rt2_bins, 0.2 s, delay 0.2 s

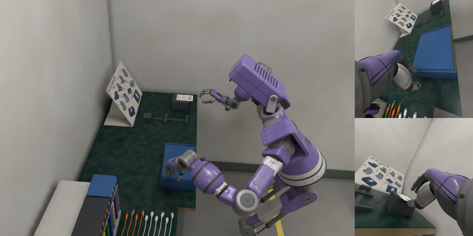R 390 -586 891, 82 -19 -54, 48 -28 83, 29, tips 15 25 124, 21 69 125, 4 69 125, -13 70 122. L 525 193 926, 1 0 -100, -58 82 0, 31, tips 16 -24 124, 21 -70 126, 4 -70 125, -12 -71 122. Base. Camera 498 1317 2065, 2 -82 -58, -100 -6 4

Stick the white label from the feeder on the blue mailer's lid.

0 132 125 124 117 122 112 178 128 128 128 128 128 128 128 128 128 128 128 128 128 128 128 128 128 128 172 128 128 128 128 128 128 128 128 128 128 128 128 128 128 128
